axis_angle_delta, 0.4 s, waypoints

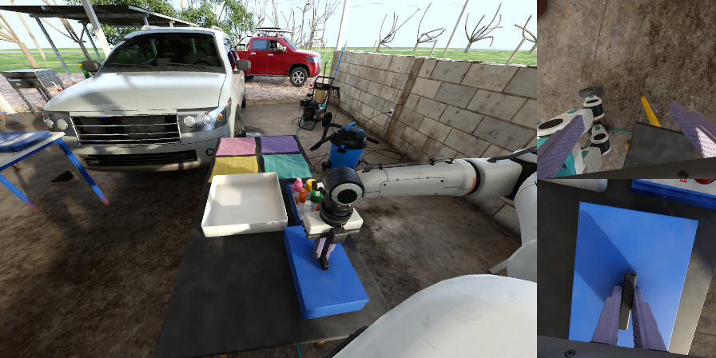R 319 -308 84, 0 0 -100, -35 -94 0, 16. L 320 321 338, 0 0 -100, 100 0 0, 128. Base. Head -29 37. Camera 146 -42 571, 70 -38 -60, -48 -88 0

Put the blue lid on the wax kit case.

right position: 0.0 0.0 0.8; rotation: 0.96 -0.21 -0.16 0.2; gripper: 0.0
left position: 0.0 0.0 0.0; rotation: -0.15 -0.03 -0.99 0.2
base: 0.0 0.0 0.0
head: 0.1 0.1
